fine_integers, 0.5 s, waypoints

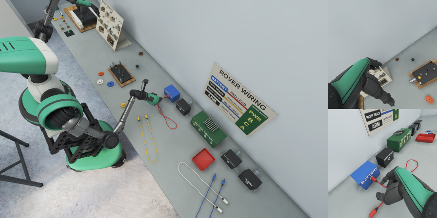R 616 -238 881, 60 36 -71, 37 -92 -14, 13, tips 15 27 125, 15 67 125, 6 43 73, -10 40 66, -21 39 59. L 476 359 1234, 0 0 -100, -100 0 0, 96, tips 15 12 123, 21 -106 124, 4 -106 125, -13 -107 122, -28 -104 102. Base. Camera 195 -823 1911, 32 39 -86, 80 -60 3
61605,-23832,88139,-26413,-4371,-10247,1340,1478,2674,12466,1516,6746,12550,638,4282,7315,-997,3995,6600,-2148,3912,5934,47629,35885,123363,22196,-22189,25,9600,1507,1203,12307,2108,-10567,12423,400,-10620,12530,-1253,-10690,12154,-2812,-10437,10222,0,0,0

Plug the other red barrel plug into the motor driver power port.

60080,-22794,87136,-24459,-9383,-9673,1372,1455,2663,12429,1511,6763,12535,642,4381,7434,-1002,4008,6550,-2098,3896,5921,47642,35888,123377,22202,-22193,25,9600,1507,1203,12307,2109,-10567,12423,400,-10620,12530,-1253,-10690,12154,-2812,-10437,10222,16,10,4
